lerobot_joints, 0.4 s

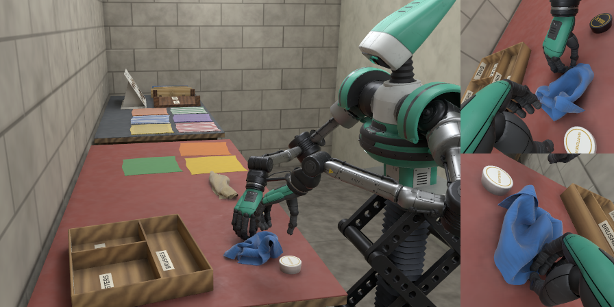R joints 40 29 -53 98 50 -61 -9, 469 -6 13, 0 -1 -100, 52 85 -1, 2, tips 17 45 119, 21 59 123, 4 64 123, -13 64 121, -28 66 109. L joints 34 63 -36 123 66 -62 2, 438 173 123, 0 1 -100, -71 70 0, 50, tips 15 -14 124, 21 -79 125, 4 -79 125, -13 -80 122, -28 -82 109. Torso joints 278. Base. Camera 741 1238 641, -15 -95 -28, -99 16 0
{"right_j1.pos": 39.7, "right_j2.pos": 28.9, "right_j3.pos": -53.2, "right_j4.pos": 98.5, "right_j5.pos": 49.6, "right_j6.pos": -60.9, "right_j7.pos": -9.4, "right_grip.pos": 2, "right_thumb_x.pos": 16.8, "right_thumb_y.pos": 45.0, "right_thumb_z.pos": 118.8, "right_index_x.pos": 21.0, "right_index_y.pos": 59.1, "right_index_z.pos": 122.5, "right_middle_x.pos": 4.0, "right_middle_y.pos": 64.3, "right_middle_z.pos": 123.0, "right_ring_x.pos": -12.6, "right_ring_y.pos": 64.1, "right_ring_z.pos": 121.4, "right_little_x.pos": -27.8, "right_little_y.pos": 66.2, "right_little_z.pos": 109.3, "left_j1.pos": 34.0, "left_j2.pos": 62.7, "left_j3.pos": -36.5, "left_j4.pos": 123.1, "left_j5.pos": 66.0, "left_j6.pos": -62.3, "left_j7.pos": 1.6, "left_grip.pos": 52, "left_thumb_x.pos": 14.9, "left_thumb_y.pos": -14.4, "left_thumb_z.pos": 124.4, "left_index_x.pos": 20.7, "left_index_y.pos": -79.3, "left_index_z.pos": 125.3, "left_middle_x.pos": 3.9, "left_middle_y.pos": -79.5, "left_middle_z.pos": 125.4, "left_ring_x.pos": -12.6, "left_ring_y.pos": -79.5, "left_ring_z.pos": 121.9, "left_little_x.pos": -27.9, "left_little_y.pos": -81.7, "left_little_z.pos": 108.9, "t1.pos": 277.9, "forward.pos": 0.0, "left.pos": 0.0, "turn_left.pos": 0.0}

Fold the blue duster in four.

{"right_j1.pos": 39.6, "right_j2.pos": 28.8, "right_j3.pos": -53.4, "right_j4.pos": 98.0, "right_j5.pos": 49.5, "right_j6.pos": -60.8, "right_j7.pos": -9.5, "right_grip.pos": 0, "right_thumb_x.pos": 16.9, "right_thumb_y.pos": 50.2, "right_thumb_z.pos": 117.9, "right_index_x.pos": 20.0, "right_index_y.pos": 53.1, "right_index_z.pos": 121.5, "right_middle_x.pos": 4.0, "right_middle_y.pos": 59.9, "right_middle_z.pos": 123.0, "right_ring_x.pos": -12.6, "right_ring_y.pos": 59.4, "right_ring_z.pos": 121.4, "right_little_x.pos": -27.9, "right_little_y.pos": 61.5, "right_little_z.pos": 109.3, "left_j1.pos": 34.0, "left_j2.pos": 62.6, "left_j3.pos": -36.5, "left_j4.pos": 123.0, "left_j5.pos": 66.0, "left_j6.pos": -62.3, "left_j7.pos": 1.5, "left_grip.pos": 52, "left_thumb_x.pos": 15.0, "left_thumb_y.pos": -14.2, "left_thumb_z.pos": 124.4, "left_index_x.pos": 20.7, "left_index_y.pos": -79.4, "left_index_z.pos": 125.3, "left_middle_x.pos": 4.0, "left_middle_y.pos": -79.5, "left_middle_z.pos": 125.3, "left_ring_x.pos": -12.6, "left_ring_y.pos": -79.7, "left_ring_z.pos": 122.0, "left_little_x.pos": -27.8, "left_little_y.pos": -81.9, "left_little_z.pos": 108.9, "t1.pos": 277.8, "forward.pos": 0.0, "left.pos": 0.1, "turn_left.pos": 0.0}
